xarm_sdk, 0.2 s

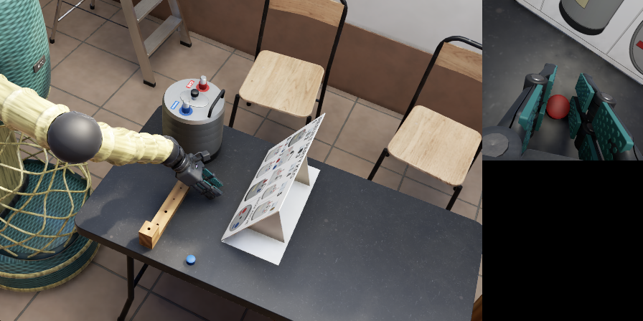R 783 -18 35, 66 19 -73, 27 -96 0, 26. Camera 1081 -1120 1535, -13 64 -76, 94 31 10
arm.set_servo_cartesian([783.5, -18.0, 35.3, -179.8, -43.0, 15.6])
arm.set_gripper_position(195)

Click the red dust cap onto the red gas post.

arm.set_servo_cartesian([781.2, -15.8, 76.8, -179.7, -43.1, 16.1])
arm.set_gripper_position(0)
